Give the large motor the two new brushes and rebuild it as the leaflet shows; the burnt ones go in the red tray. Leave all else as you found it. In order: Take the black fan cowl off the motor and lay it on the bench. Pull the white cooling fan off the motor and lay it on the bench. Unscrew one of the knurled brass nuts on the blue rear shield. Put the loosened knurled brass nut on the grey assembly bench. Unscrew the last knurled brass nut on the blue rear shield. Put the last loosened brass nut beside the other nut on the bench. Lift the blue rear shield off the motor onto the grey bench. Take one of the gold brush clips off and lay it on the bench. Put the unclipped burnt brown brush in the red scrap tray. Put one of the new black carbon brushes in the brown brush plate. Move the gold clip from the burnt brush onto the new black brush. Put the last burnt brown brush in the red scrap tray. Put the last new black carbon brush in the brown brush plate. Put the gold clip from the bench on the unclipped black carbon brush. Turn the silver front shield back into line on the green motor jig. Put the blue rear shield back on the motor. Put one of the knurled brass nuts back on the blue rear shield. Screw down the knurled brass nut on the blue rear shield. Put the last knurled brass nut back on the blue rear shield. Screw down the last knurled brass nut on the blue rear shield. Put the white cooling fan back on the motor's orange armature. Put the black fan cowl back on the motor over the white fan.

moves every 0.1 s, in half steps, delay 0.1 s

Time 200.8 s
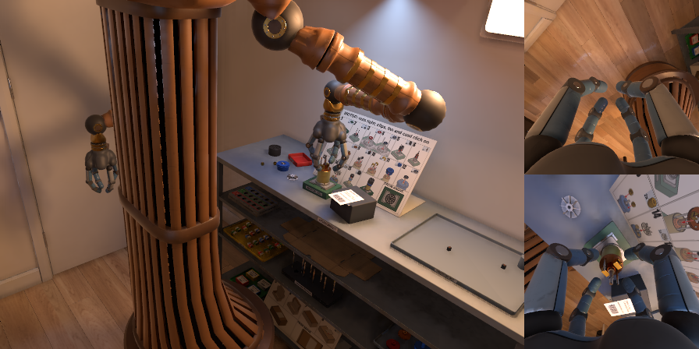C528 R566669606500600500577501436069t500456679i545500679m500544679r456500679e609583512 L340724635500600500563500578030t500525679i524500679m500475679r475500679e426620680

R498486498500516498500t500504500i496500500m500496500r504500500
R500492498t500502499i497500499m500497499r503500499
Rt500506498i491500497m500491497r509500497
Rt500501500i498500500m500498500r502500500
Rt500504499i495500499m500494499r506500499
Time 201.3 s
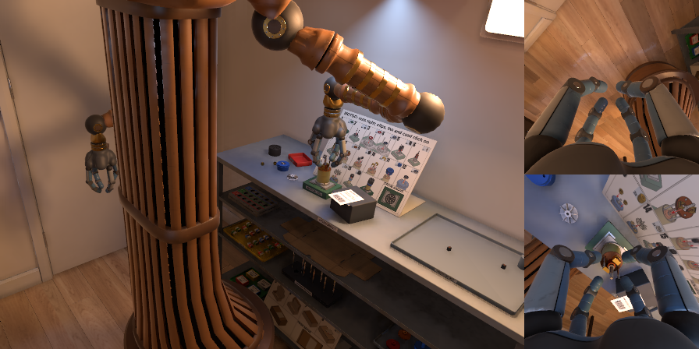C528 R566666606500600500570500429054t500463677i537500677m500536677r464500677e608585511 L340724635500600500563500578030t500525679i524500679m500475679r475500679e426620680

Rt500497501i504500502m500504502r496500502
Rt500497501
hold
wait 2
R500500498t500502500i497500500m500497500r503500500
R500502498i496500499m500496499r504500499
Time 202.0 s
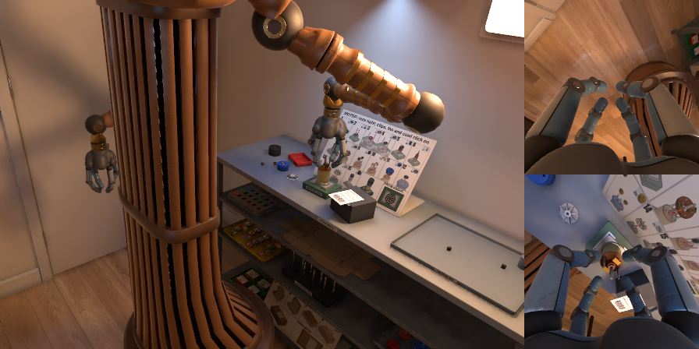C528 R566666606501600500570500429059t500461679i540500679m500539679r461500679e608585511 L340724635500600500563500578030t500525679i524500679m500475679r475500679e426620680

Rt500511496i484500494m500484494r516500494
R498500498t500504500i496500500m500496500r504500500
Rt500506501i495500502m500495502r505500502
Ri501500503m500506503r499500503
Ri497500501r503500501
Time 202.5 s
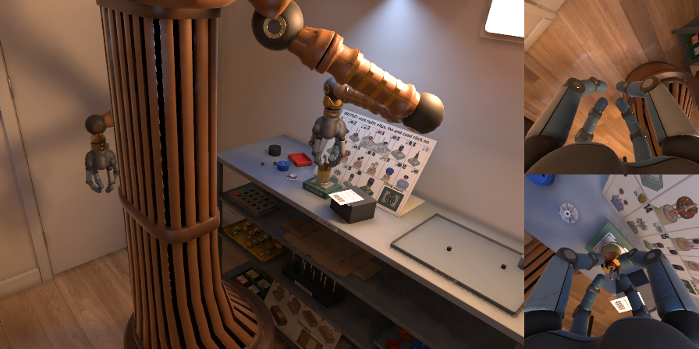C528 R566666606501600500570500429042t500469678i531500679m500531679r470500679e608585511 L340724635500600500563500578030t500525679i524500679m500475679r475500679e426620680

Rt500502499i496500498m500495498r504500498
Rt500511494i482500491m500479491r518500491
Rt500520489i471500483m500467483r529500483
Rt500523487i471500482m500466480r529500482
Rt500523487i484500490r516500490
